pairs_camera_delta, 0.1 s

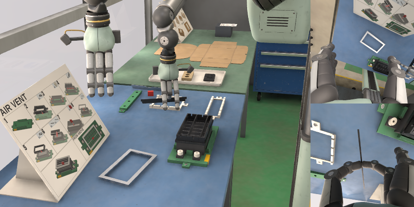R 49 -19 1569, 1 92 39, 11 38 -92, 0, tips 0 -9 129, 23 82 143, 0 6 130, -23 92 138. L -139 -60 1077, 3 93 38, -6 -37 93, 126, tips 0 76 145, 23 -74 147, 0 -74 147, -23 -74 147. Base. Camera 679, -2 -92 -38

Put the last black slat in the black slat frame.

R: position x=+15 y=+2 z=-44 rotation rx=-0.4 ry=-14.4 rz=-6.6 thumb thumb_x=+0 thumb_y=+3 thumb_z=-2 index index_x=+0 index_y=+0 index_z=+0 middle middle_x=+0 middle_y=-5 middle_z=-2 ring ring_x=+0 ring_y=+1 ring_z=+0 | L: position x=-1 y=+1 z=-1 rotation rx=+0.1 ry=+0.0 rz=+0.0 | base forward=+0 left=+0 turn_left=+0.0
